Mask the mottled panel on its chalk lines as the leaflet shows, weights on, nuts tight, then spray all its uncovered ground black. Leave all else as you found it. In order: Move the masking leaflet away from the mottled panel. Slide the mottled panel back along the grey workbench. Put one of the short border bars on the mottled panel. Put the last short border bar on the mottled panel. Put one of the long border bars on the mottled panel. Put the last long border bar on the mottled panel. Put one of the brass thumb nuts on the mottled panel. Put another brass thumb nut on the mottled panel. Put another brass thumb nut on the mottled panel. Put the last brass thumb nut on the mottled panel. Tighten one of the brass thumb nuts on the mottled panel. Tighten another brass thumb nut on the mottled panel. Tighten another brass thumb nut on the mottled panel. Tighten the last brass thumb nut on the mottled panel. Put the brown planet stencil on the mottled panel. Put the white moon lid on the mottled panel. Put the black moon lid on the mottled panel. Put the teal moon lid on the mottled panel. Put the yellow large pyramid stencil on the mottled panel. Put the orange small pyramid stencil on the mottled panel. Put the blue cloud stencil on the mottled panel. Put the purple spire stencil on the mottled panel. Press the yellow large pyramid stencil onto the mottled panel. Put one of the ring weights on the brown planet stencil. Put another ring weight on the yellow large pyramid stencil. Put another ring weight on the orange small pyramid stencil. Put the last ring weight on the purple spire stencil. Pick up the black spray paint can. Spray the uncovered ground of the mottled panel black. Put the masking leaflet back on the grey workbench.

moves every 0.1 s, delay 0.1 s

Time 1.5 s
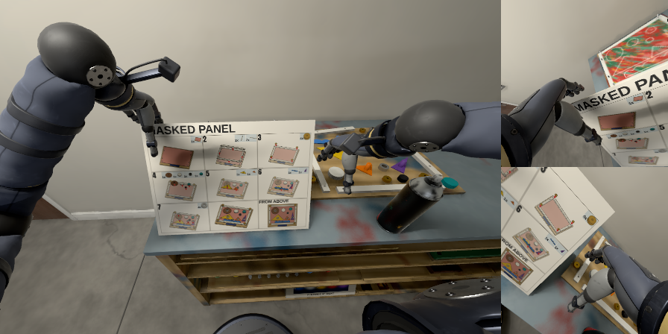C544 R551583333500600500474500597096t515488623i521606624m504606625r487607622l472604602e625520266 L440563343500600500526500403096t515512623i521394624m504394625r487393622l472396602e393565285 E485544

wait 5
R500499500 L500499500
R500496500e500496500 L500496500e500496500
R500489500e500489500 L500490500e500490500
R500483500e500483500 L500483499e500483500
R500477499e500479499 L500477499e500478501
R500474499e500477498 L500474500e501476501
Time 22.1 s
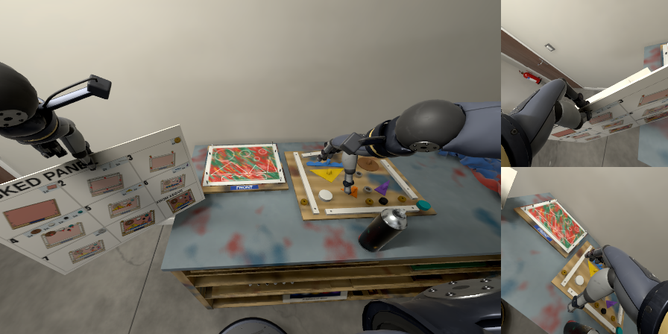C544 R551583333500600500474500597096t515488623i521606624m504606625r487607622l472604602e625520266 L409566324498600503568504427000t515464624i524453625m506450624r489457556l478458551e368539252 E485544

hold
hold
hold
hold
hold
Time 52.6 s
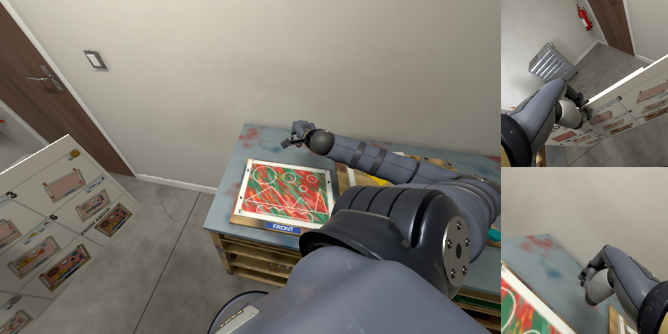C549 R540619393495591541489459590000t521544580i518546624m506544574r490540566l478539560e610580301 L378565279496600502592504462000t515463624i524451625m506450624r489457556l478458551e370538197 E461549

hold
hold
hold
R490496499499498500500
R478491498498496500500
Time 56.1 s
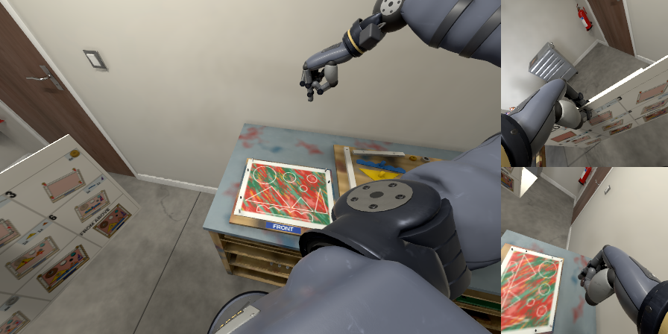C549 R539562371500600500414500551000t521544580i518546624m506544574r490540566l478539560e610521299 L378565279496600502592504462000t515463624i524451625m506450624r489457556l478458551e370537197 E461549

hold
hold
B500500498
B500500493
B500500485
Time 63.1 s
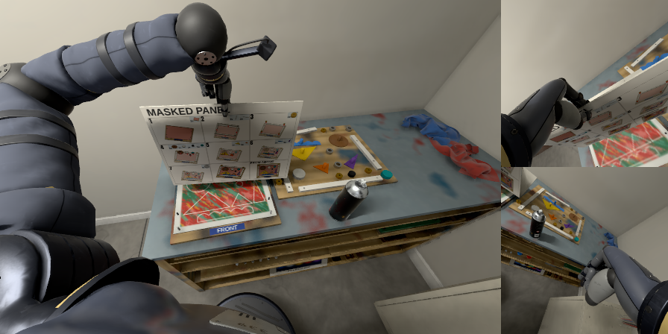C549 R640562265500600500501500600000t521544580i518546624m506544574r490540566l478539560e613521168 L480565359500600504513504401000t515463623i524451625m504450624r489457556l478458551e405537325 E521549

hold
hold
hold
hold
L498499512
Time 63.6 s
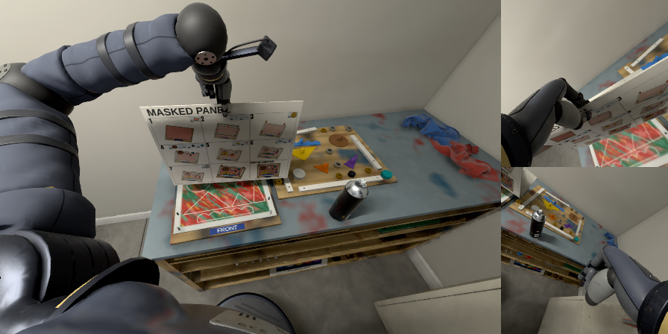C549 R640562265500600500501500600000t521544580i518546624m506544574r490540566l478539560e613521168 L480565359500600504513504401000t515463623i524451625m504450624r489457556l478458551e405537325 E521549

L495500525500499500500
L493501536500498500500
L491501542500498500500
L486501542500498500500
L482501541501498500500
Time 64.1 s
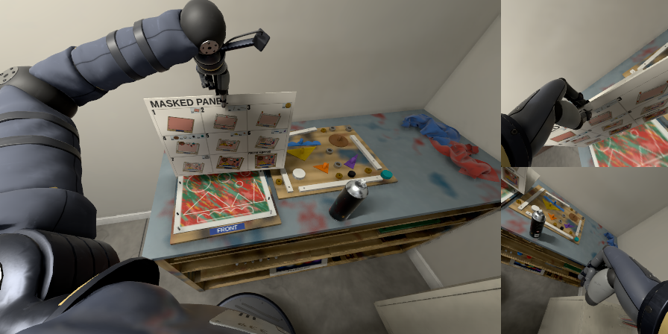C549 R640562265500600500501500600000t521544580i518546624m506544574r490540566l478539560e613521168 L477566374500600503515503401000t515464623i524451625m504450624r489457556l478458551e405539326 E521549

L477500538501498500500e496502498
L473500536501498500500e495500497
L470500534e493502496
L469500532501498500500e496502498
L472500529i498505498e498501499
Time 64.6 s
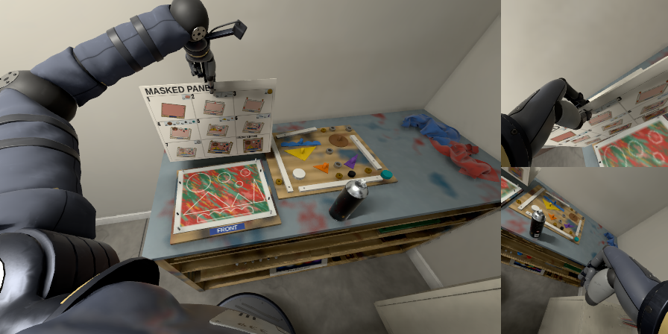C549 R640562265500600500501500600000t521544580i518546624m506544574r490540566l478539560e613521168 L464566395500600503518503402000t515464623i524451625m504450624r489457556l478458551e403541325 E521549

L476500525e498501499
L481499519501499500500
L485499514
L492499507
hold
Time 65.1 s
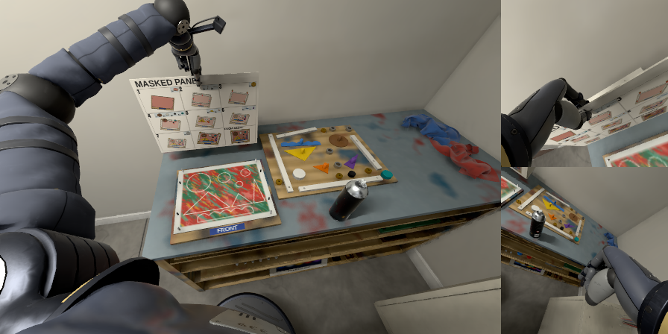C549 R640562265500600500501500600000t521544580i518546624m506544574r490540566l478539560e613521167 L452567407500600503521503402000t514464623i524451625m504450624r489457556l478458551e403541325 E521549

hold
hold
hold
hold
hold
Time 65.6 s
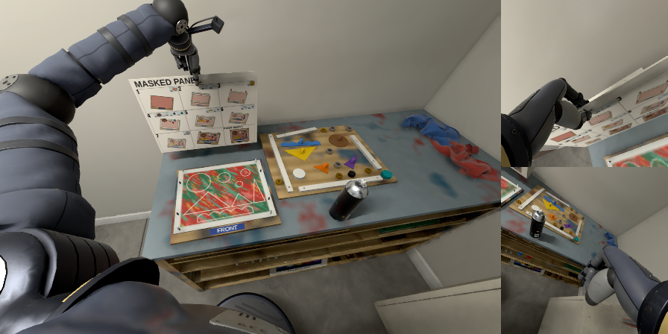C549 R640562265500600500501500600000t521544580i518546624m506544574r490540566l478539560e613521168 L451567408500600504521504402000t514464623i524451625m504450624r489457556l478458551e403541325 E521549

L501498500
hold
hold
hold
hold
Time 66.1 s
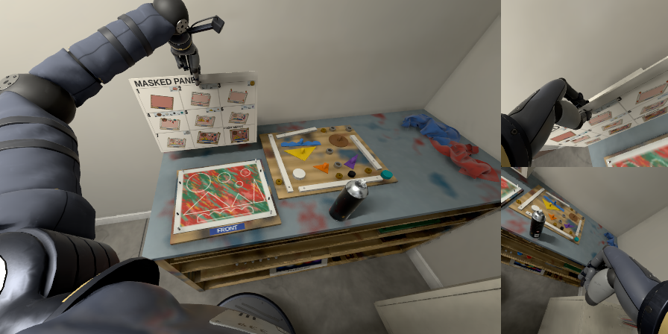C549 R640562265500600500501500600000t521544580i518546624m506544574r490540566l478539560e613521168 L451567408500600504521504402000t514464623i524451625m504450624r489457556l478458551e403541325 E521549

hold
hold
hold
hold
hold
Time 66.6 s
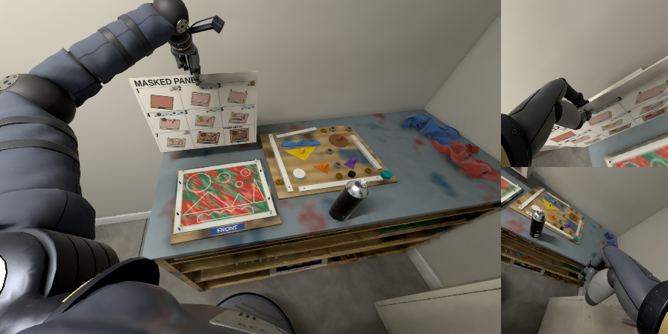C549 R640562265500600500501500600000t521544580i518546624m506544574r490540566l478539560e613521168 L452567408500600504521504402000t514464623i524451625m504450624r489457556l478458551e403541325 E521549

hold
hold
hold
hold
hold
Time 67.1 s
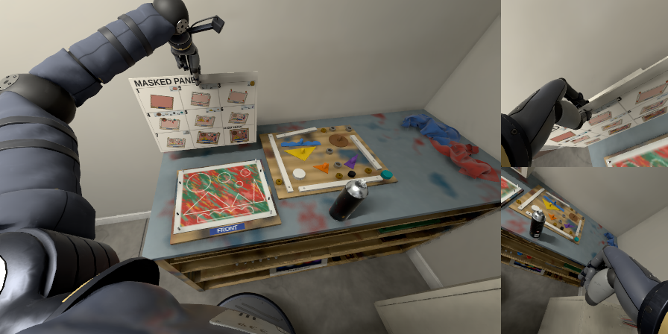C549 R640562265500600500501500600000t521544580i518546624m506544574r490540566l478539560e613521168 L452567408500600504521504402000t514464623i524451625m504450624r489457556l478458551e403541325 E521549

Lt501480492i498506497
hold
hold
L500509496500500501500
L501520493
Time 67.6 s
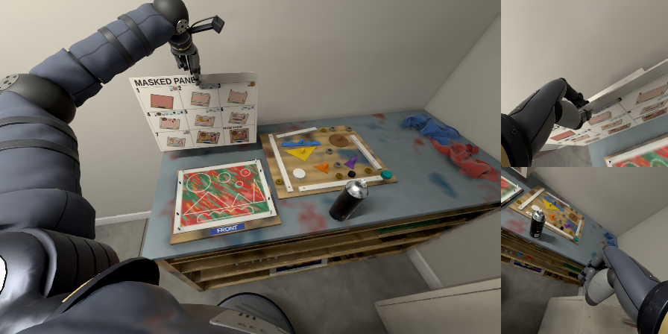C549 R640562265500600500501500600000t521544580i518546624m506544574r490540566l478539560e613521168 L452567408500600504521504402000t514464623i523452625m504450624r489457556l478458551e403541325 E521549

L501526491501501500500
L500527491501501500500
L500527494
L500524500500501500500
L499517512499501500500
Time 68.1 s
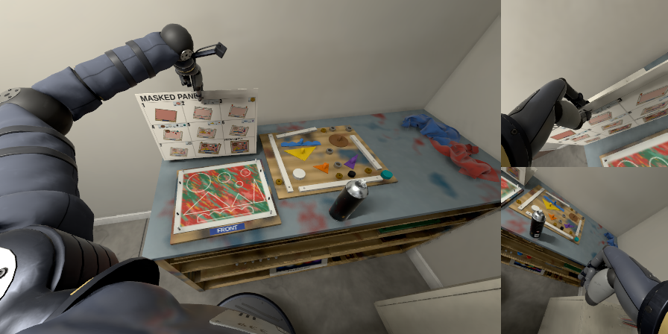C549 R640562265500600500501500600000t521544580i518546624m506544574r490540566l478539560e613521168 L452581404499600505520505402000t514464623i523452625m504450624r489457556l478458551e399547323 E521549

L496510523497500500500e513500509
Re500500500 L496507528496500499500e518497511
L495509529497500499500
L495512529497500500500
L495514528497500500500
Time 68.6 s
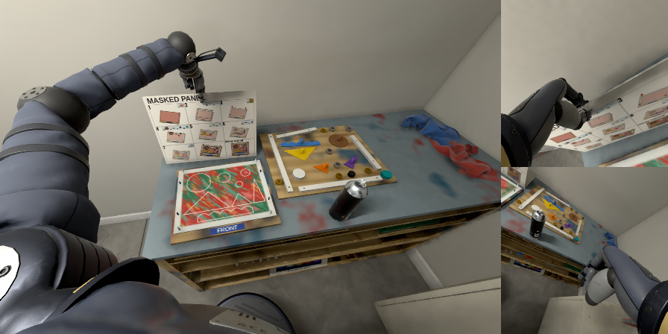C549 R640562265500600500501500600000t521544580i518546624m506544574r490540566l478539560e613521168 L450586416500600499519499402000t514464623i523451625m504451624r489457556l478458551e406548328 E521549

L494515527497500500500
L494515524497500500500
L495514519
L496513514500500501500t501484495i498506498m501507496
Lt500495499i499503499m501502499
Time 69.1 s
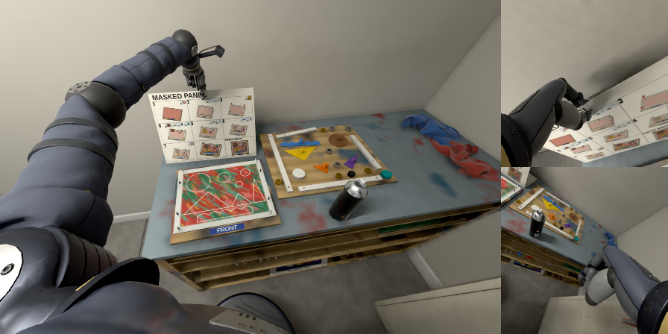C549 R640562265500600500501500600000t521544580i518546624m506544574r490540566l478539560e612521168 L448591429502600493519492402000t514464623i524449626m504451624r489457556l478458551e421549334 E521549

Lt500501500i499500500m500499500
Lt500502500i500499500m499498500
Lt500503500i500497501m499497500
L498503500t500503499i500496500m499496500
Lt501511500i500481499m500486501r500501502l500502504
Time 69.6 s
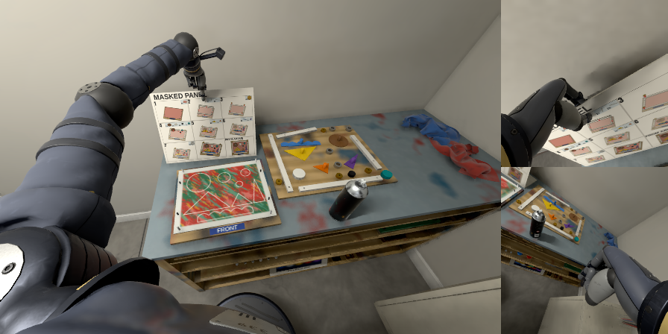C549 R640562265500600500501500600000t521544580i518546624m506544574r490540566l478539560e613521168 L448593431501600493519493402005t514468624i524448626m504448624r489457556l478458551e423549335 E521549

Lt501519500i501471496m501483501r500502506l500501503
Lt501514501i500472494m502482501r500501504l501502506
Lt501505500i500486497m502487500l501500503
Li499500501m502493500r500500502l500500503
Lt500498500i500506503l500500502
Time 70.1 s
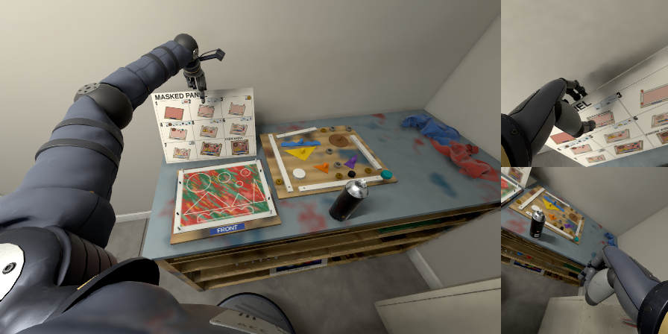C549 R640562265500600500501500600000t521544580i518546624m506544574r490540566l478539560e613521168 L447594431501600493519493402048t515485624i524417622m505427625r490459561l478460556e423550335 E521549

Lr500500502
Li500503501r500500502l501500502
Lr500500502
Ll501500501
Lr500500501
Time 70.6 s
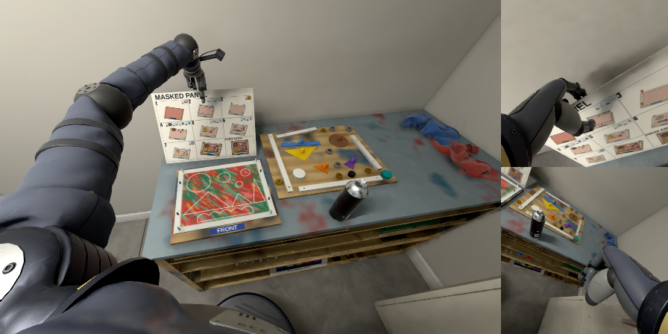C549 R640562265500600500501500600000t521544580i518546624m506544574r490540566l478539560e613521168 L447594431501600493519493402044t515483624i524423625m506424625r490459564l478460559e423550335 E521549

Lr500501501
Lt500501500i500499500m500499500
L500492501t500504500i500496500m500496500r500501501
L500480501
L500469497
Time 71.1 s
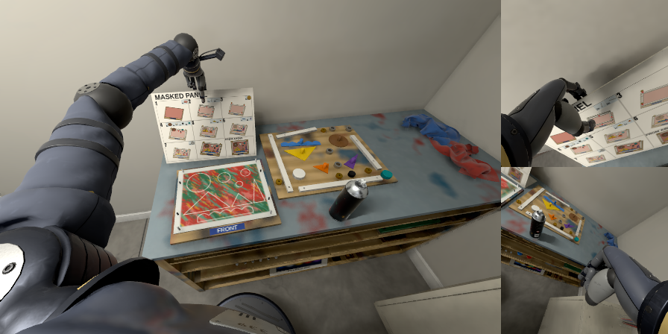C549 R640562265500600500501500600000t521544580i518546624m506544574r490540566l478539560e613521168 L447593431501600493519493402046t515484624i524422625m506423625r490460566l479460559e423549335 E521549

L499463490
L499470478e477486492
L499485463
L498495452
L498498444
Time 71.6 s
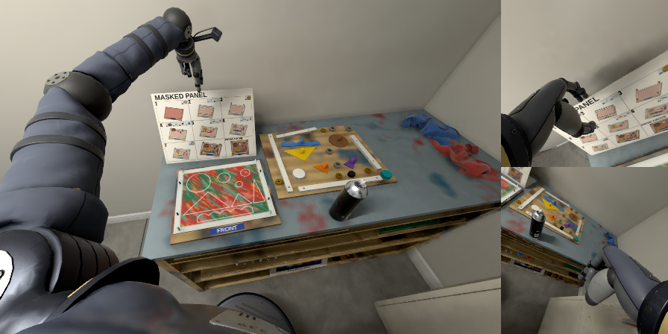C549 R640563265500600500501500600000t521544580i518546624m506544574r490540566l478539560e612521168 L447578422500600494519494402052t515486624i524420625m506420625r490460566l479460559e413543331 E521549

L499499439
L500500438e463500473
L500501441
L500501454
L500501470
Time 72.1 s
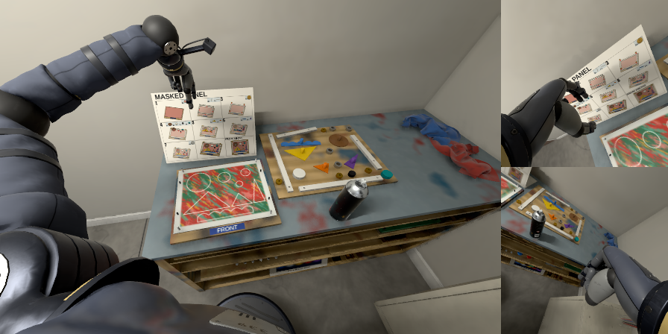C549 R640562265500600500501500600000t521544580i518546624m506544574r490540566l478539560e613521168 L447577390500600495519495402052t515487624i524420625m506420625r490460566l479460559e391544316 E521549

L500502486
L500501496
hold
hold
hold
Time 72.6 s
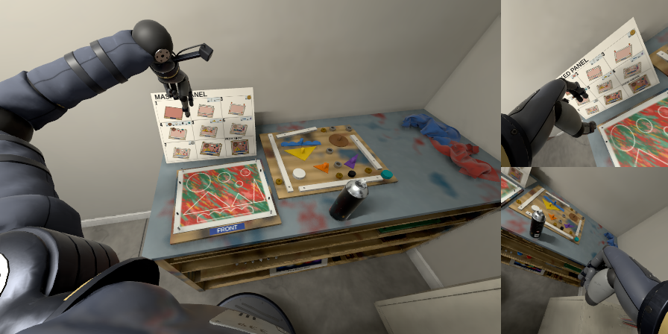C549 R640562265500600500501500600000t521544580i518546624m506544574r490540566l478539560e613521168 L447577382501600494519494402052t515487624i524420625m506420625r490460566l479460559e388545313 E521549

hold
hold
hold
hold
hold
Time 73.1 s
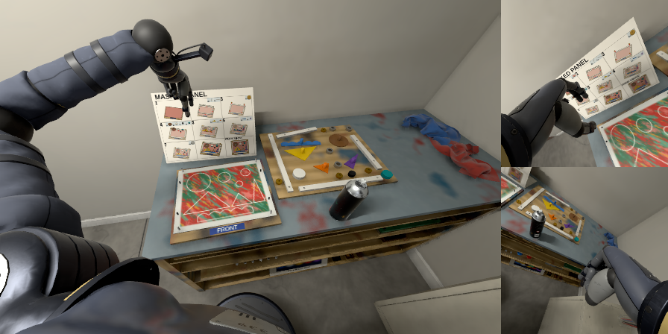C549 R640562265500600500501500600000t521544580i518546624m506544574r490540566l478539560e613521168 L447577382501600493519493402052t515487624i524420625m506420625r490460566l479460559e388545313 E521549

hold
hold
hold
hold
hold
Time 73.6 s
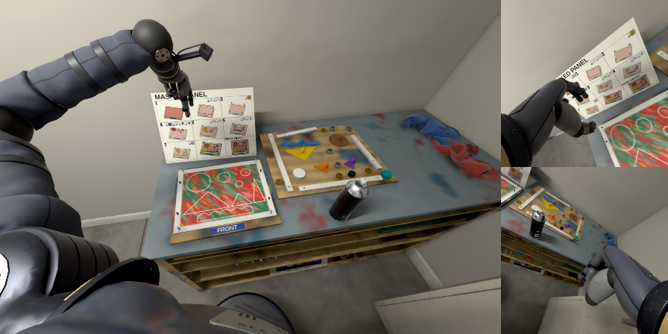C549 R640562265500600500501500600000t521544580i518546624m506544574r490540566l478539560e613521168 L447577382501600493519493402052t515487624i524420625m506420625r490460566l479460559e388545313 E521549

hold
hold
L500500500
hold
hold
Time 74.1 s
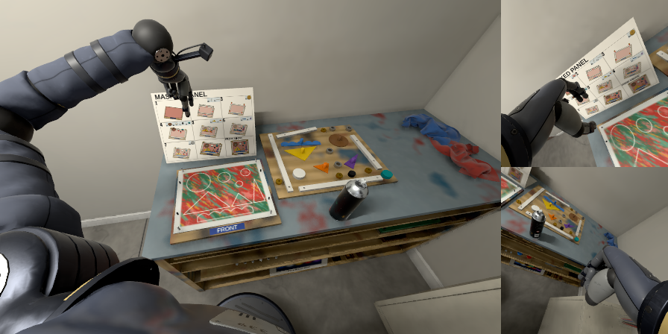C549 R640562265500600500501500600000t521544580i518546624m506544574r490540566l478539560e613521168 L447577382501600493519493402052t515487624i524420625m506420625r490460566l479460559e388545313 E521549

hold
hold
hold
hold
hold
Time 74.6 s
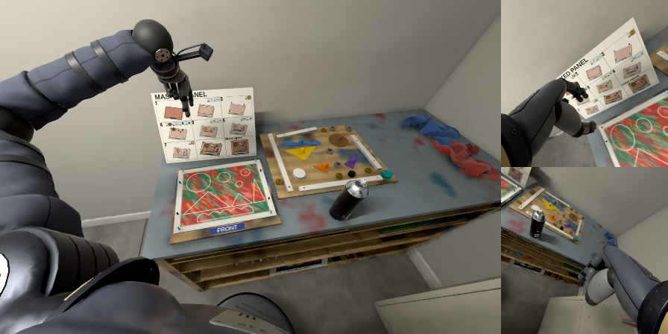C549 R640562265500600500501500600000t521544580i518546624m506544574r490540566l478539560e613521168 L447577382501600493519493402052t515487624i524420625m506420625r490460566l479460559e388545313 E521549

hold
hold
hold
hold
hold
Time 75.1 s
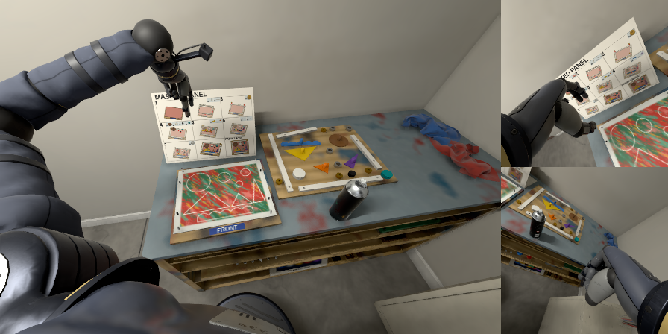C549 R640562265500600500501500600000t521544580i518546624m506544574r490540566l478539560e613521168 L447577382501600493519493402052t515487624i524420625m506420625r490460566l479460559e388545313 E521549

hold
hold
hold
hold
hold
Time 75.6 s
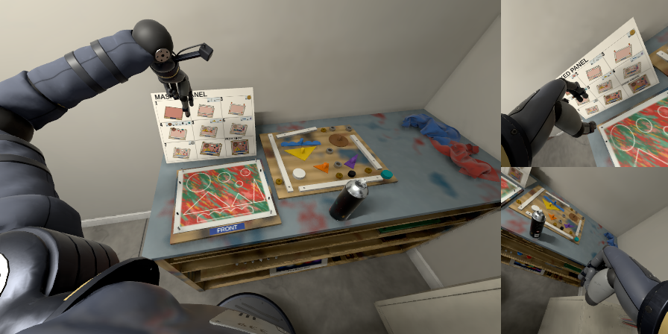C549 R640562265500600500501500600000t521544580i518546624m506544574r490540566l478539560e613521168 L447577382501600493519493402052t515487624i524420625m506420625r490460566l479460559e388545313 E521549

hold
hold
hold
hold
hold
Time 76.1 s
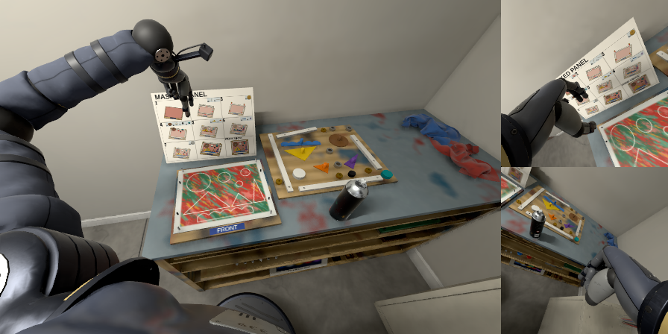C549 R640562265500600500501500600000t521544580i518546624m506544574r490540566l478539560e613521168 L447577382501600493519493402052t515487624i524420625m506420625r490460566l479460559e388545313 E521549

Rt500501506i499509503m500499503
Rt498494526i498527505m499502519
Rt496472542i502545504m498523541
Rt495449535i503545499m499547544l501500500
Rt496453517i505535496m501558529
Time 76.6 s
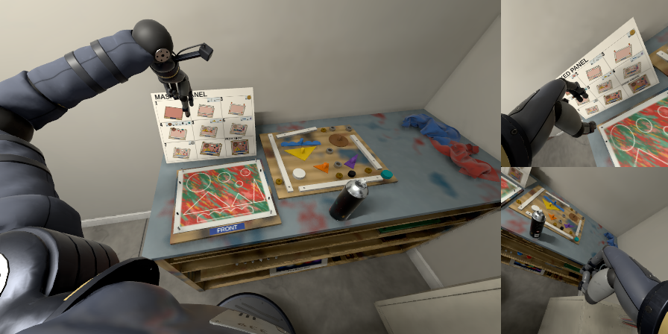C549 R640562265500600500501500600005t519538607i516569629m505547596r490540566l478539560e613521168 L447577382501600493519493402052t515487624i524420625m506420625r490460566l479460559e388545313 E521549

Rt498470502i506521496m502534510
Rt499488498m501520501
Rt500495499
hold
hold
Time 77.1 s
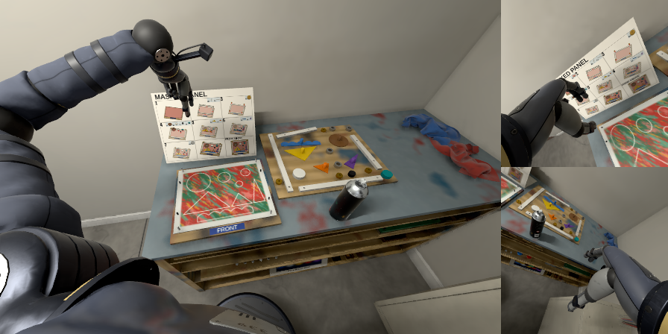C549 R640562265500600500501500600096t515489623i524605624m506604626r490540566l478539560e613521168 L447577382501600493519493402052t515487624i524420625m506420625r490460566l479460559e388545313 E521549

hold
hold
hold
hold
hold
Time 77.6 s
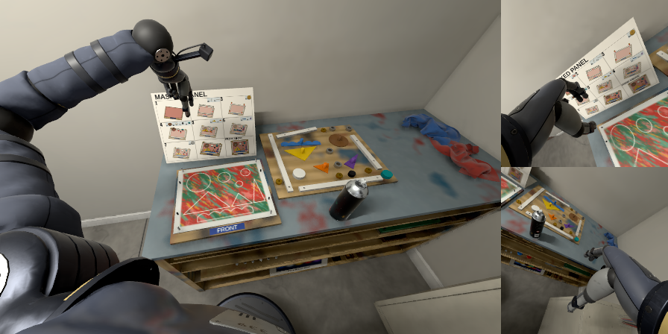C549 R640562265500600500501500600096t515488623i524606624m506606626r490540566l478539560e613521168 L447577382501600493519493402052t515487624i524420625m506420625r490460566l479460559e388545313 E521549

hold
hold
hold
hold
hold
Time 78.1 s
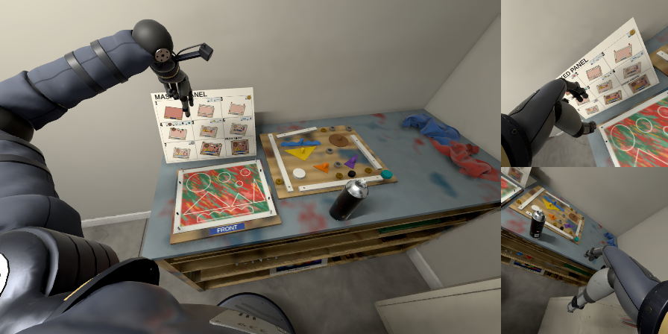C549 R640562265500600500501500600096t515488623i524606624m506606626r490540566l478539560e613521168 L447577382501600493519493402052t515487624i524420625m506420625r490460566l479460559e388545313 E521549

hold
hold
B500500501
B500500505
B500500511
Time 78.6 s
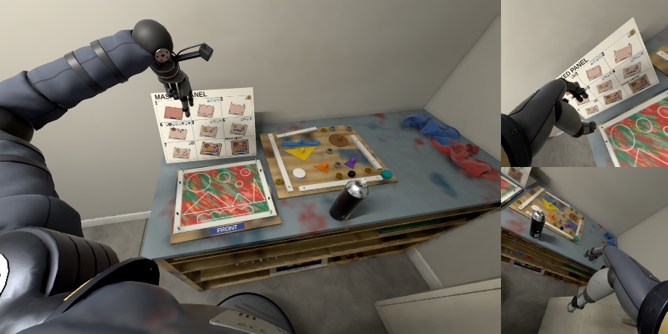C549 R640562265500600500501500600096t515488623i524606624m506606626r490540566l478539560e613521168 L447577382501600493519493402052t515487624i524420625m506420625r490460566l479460559e388545313 E521549

B500500517
B500500522
R499500501 L499500500 B500500526
B500500531
L499500500 B500500536
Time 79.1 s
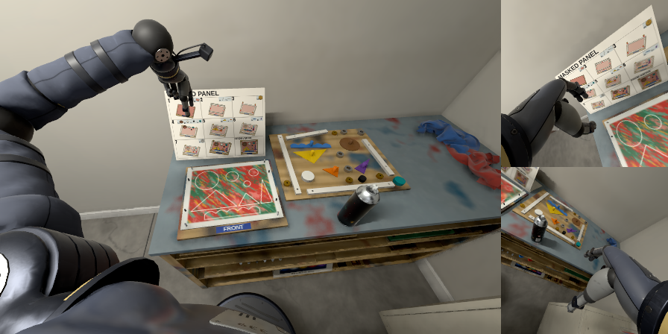C549 R640562265500600500501500600096t515488623i524606624m506606626r490540566l478539560e613521168 L447577382501600493519493402052t515487624i524420625m506420625r490460566l479460559e388545313 E521549

B500500541
B500500546
B500500550
R499499501 L499500499 B500500554
B500500558
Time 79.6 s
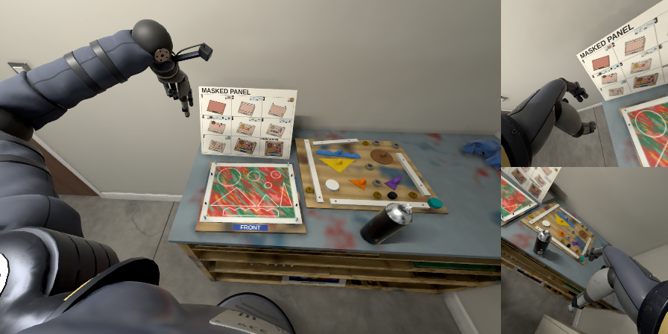C549 R640562265500600500501500600096t515488623i524606624m506606626r490540566l478539560e613521168 L447577382501600493519493402052t515487624i524420625m506420625r490460566l479460559e388545313 E521549

B500500563
R500500500 B500500566
L499500500 B500500569
B500500571
B500500574
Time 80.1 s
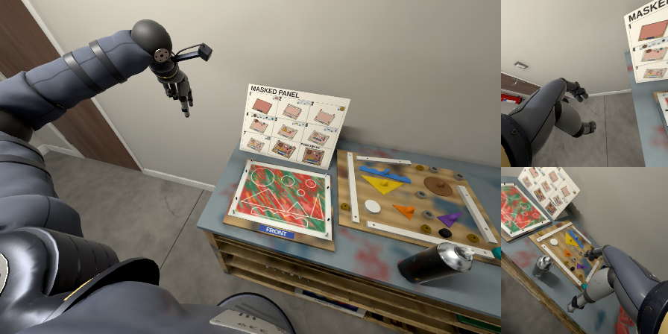C549 R640562266500600500501500600096t515488623i524606624m506606626r490540566l478539560e613521168 L446577381501600493519493402052t515487624i524420625m506420625r490460566l479460559e388545313 E521549

B500500577
B500500580
B500500582
B500500583
B500500584
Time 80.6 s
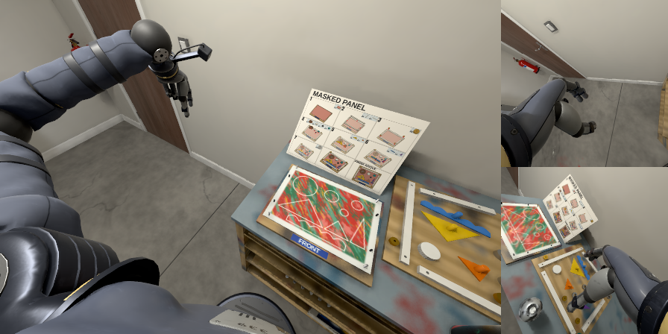C549 R640562266500600500501500600096t515488623i524606624m506606626r490540566l478539560e613521168 L446577382501600493519493402052t515487624i524420625m506420625r490460566l479460559e387545313 E521549

B500500585
R499500500 B500500585
B500500586
B500500586
B500500585
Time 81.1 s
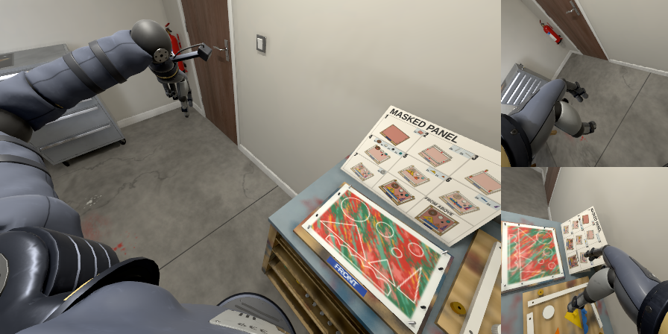C549 R639562266500600500501500600096t515488623i524606624m506606626r490540566l478539560e613521168 L446577382501600493519493402052t515487624i524420625m506420625r490460566l479460559e387545313 E521549

B500500584
B500500584
B500500582
B500500580
B500500578
